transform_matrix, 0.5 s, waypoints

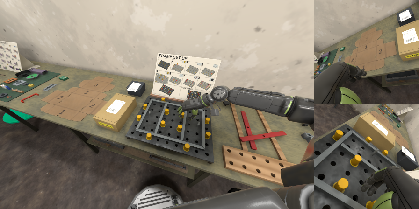R 439 -241 914, 0 4 -100, 47 88 3, 35, tips 15 22 124, 24 72 126, 6 72 125, -10 41 65, -22 40 59. L 302 431 1179, 0 0 -100, -100 0 0, 96, tips 15 12 123, 21 -106 124, 4 -106 125, -13 -107 122, -28 -104 102. Base. Head -10 45. Camera 101 -14 1393, 70 -12 -71, -18 -98 0
right matrix: -0.882 0.471 -0.001 0.439 0.471 0.881 0.036 -0.241 0.018 0.031 -0.999 0.914; gripper: 0.035; thumb: 0.015 0.022 0.124; index: 0.024 0.072 0.126; middle: 0.006 0.072 0.125; ring: -0.010 0.041 0.065; little: -0.022 0.040 0.059
left matrix: 0.001 -1.000 -0.001 0.302 -1.000 -0.001 0.000 0.431 0.000 0.001 -1.000 1.179; gripper: 0.096; thumb: 0.015 0.012 0.123; index: 0.021 -0.106 0.124; middle: 0.004 -0.106 0.125; ring: -0.013 -0.107 0.122; little: -0.028 -0.104 0.102
base: 0.000 0.000 0.000
head: -0.176 0.784

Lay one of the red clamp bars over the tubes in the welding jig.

right matrix: -0.715 0.699 0.005 0.440 0.699 0.715 0.030 -0.327 0.017 0.025 -1.000 0.959; gripper: 0.036; index: 0.024 0.073 0.126; ring: -0.010 0.040 0.066; little: -0.021 0.039 0.059
left matrix: 0.001 -1.000 0.001 0.302 -1.000 -0.001 0.000 0.431 0.000 -0.001 -1.000 1.179
head: -0.175 0.784
